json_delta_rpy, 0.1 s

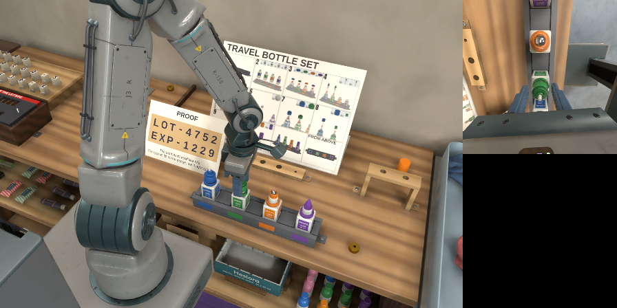R 368 -104 106, 1 0 -100, -99 -10 -1, 44. Base. Camera -251 -364 832, 66 31 -68, 42 -91 0

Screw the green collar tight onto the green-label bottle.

{"arm": {"position": {"x": 0.2, "y": -0.1, "z": -0.5}, "rotation": {"roll": 0.0, "pitch": 0.6, "yaw": 12.1}}}
